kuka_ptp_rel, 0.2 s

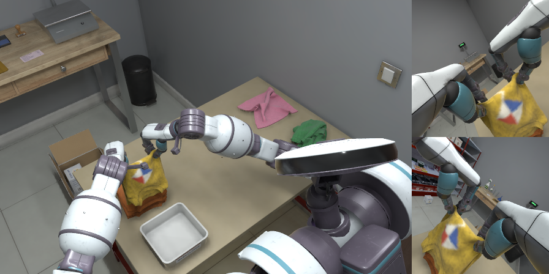R joints 83 12 -45 109 26 -90 34, 759 119 292, 24 11 -96, 88 39 27, 1, tips 23 43 153, 25 66 155, 5 63 154. L joints 108 65 -74 115 62 -50 38, 771 236 296, 26 -16 -95, -90 32 -30, 2, tips 20 -40 154, 33 -62 155, 6 -64 156. Torso joints 438. Base. Camera -140 536 1307, 57 -42 -70, -63 -77 -5

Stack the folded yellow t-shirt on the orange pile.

R: PTP_REL {A1 -1.04, A2 0.17, A3 -0.35, A4 0.63, A5 -0.57, A6 0.24, A7 0.34}
R: GRIP(0.0)
L: PTP_REL {A1 -0.87, A2 0.40, A3 -0.17, A4 0.52, A5 -0.52, A6 0.31, A7 0.36}
L: GRIP(0.0)
